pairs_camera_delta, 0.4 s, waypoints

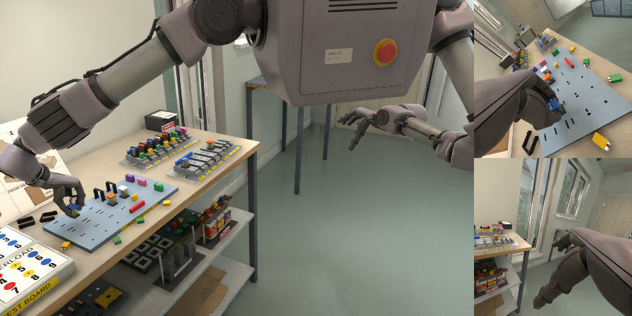R 359 -80 1154, -45 59 67, -5 -77 64, 96, tips 15 -12 123, 26 105 124, 5 106 125, -16 106 122, -40 102 103. L -484 149 1042, 2 90 43, -51 38 -77, 16, tips 14 -33 124, 22 -63 125, 5 -63 125, -12 -42 56, -28 -40 51. Base. Camera 655, -3 -90 -44

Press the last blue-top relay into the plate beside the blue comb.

R: position x=+0 y=+0 z=+0 rotation rx=+0.0 ry=+0.0 rz=+0.0 index index_x=+0 index_y=+0 index_z=+0 ring ring_x=+0 ring_y=+0 ring_z=+0 | L: position x=+99 y=-99 z=+91 rotation rx=+0.2 ry=-0.4 rz=-0.9 grip=-15 thumb thumb_x=+5 thumb_y=-37 thumb_z=-18 index index_x=-1 index_y=+17 index_z=-6 middle middle_x=+0 middle_y=+20 middle_z=-9 ring ring_x=+0 ring_y=+0 ring_z=+0 little little_x=+0 little_y=+0 little_z=+0 | base forward=+0 left=+0 turn_left=+0.0
